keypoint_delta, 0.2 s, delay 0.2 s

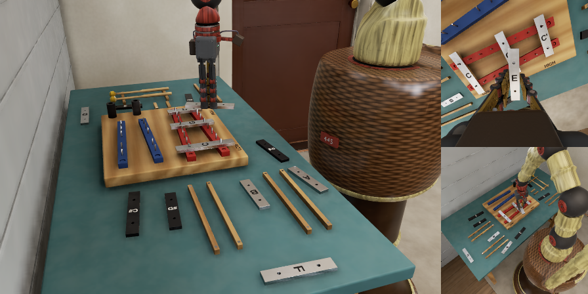R -34 367 1008, 1 100 1, 11 -2 99, 24. Base. Camera 488, 0 46 89, 100 1 0

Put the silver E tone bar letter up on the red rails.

R471519429514500507485501488 B500500500
